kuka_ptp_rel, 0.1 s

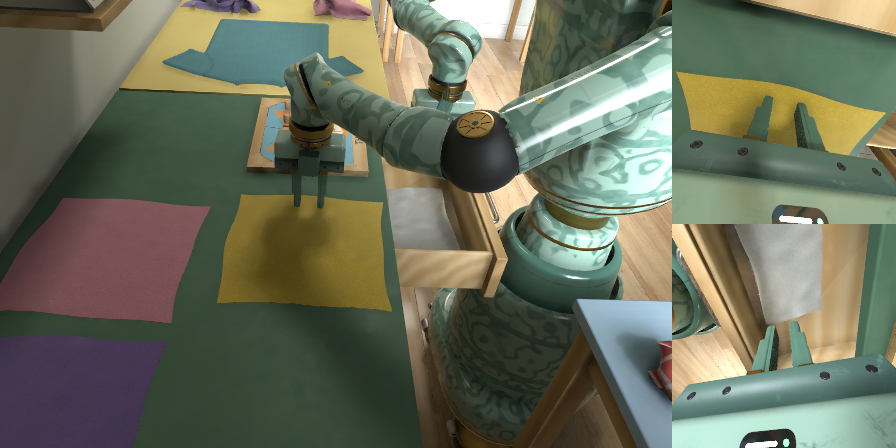R joints 69 31 -97 131 90 -111 51, 293 -92 773, 1 0 -100, 100 -5 1, 16. L joints 74 15 -79 73 97 -105 -6, 547 69 773, 1 1 -100, -99 11 -1, 29. Torso joints 265. Base. Camera 577 760 1307, -9 -76 -65, -100 7 5

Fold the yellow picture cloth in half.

R: PTP_REL {A1 -0.01, A2 0.03, A3 0.02, A4 -0.01, A5 -0.01, A6 0.02, A7 -0.05}
L: PTP_REL {A1 0.00, A2 -0.03, A3 0.00, A4 -0.06, A5 0.00, A6 0.00, A7 -0.02}
